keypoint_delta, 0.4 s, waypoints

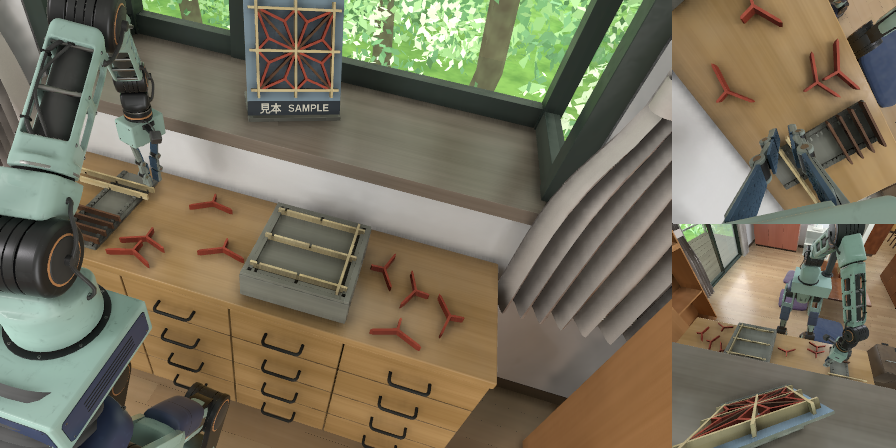R -400 805 958, 1 100 -1, -54 0 -84, 18. Base. Camera 934, 8 69 72, 99 -12 0

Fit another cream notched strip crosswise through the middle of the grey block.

R391514549487499505505499496 B500500500
